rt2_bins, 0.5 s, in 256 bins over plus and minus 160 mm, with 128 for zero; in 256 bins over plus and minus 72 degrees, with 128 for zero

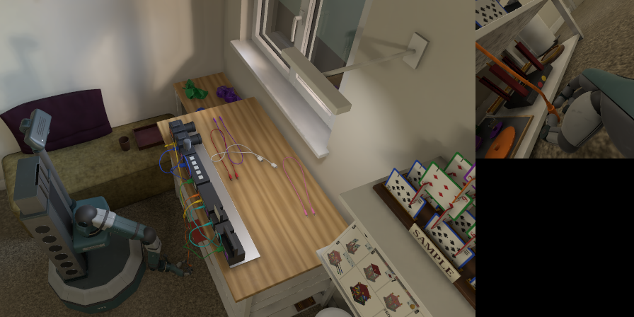R 557 -147 91, 94 30 -19, 27 -95 -15, 5, tips 18 32 106, 18 62 107, 6 43 74. Base. Camera 457 -1234 2351, 21 63 -75, 96 -28 4

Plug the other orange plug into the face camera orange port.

0 128 129 129 128 128 128 255 128 132 128 129 123 128 128 128 128 128 128 128
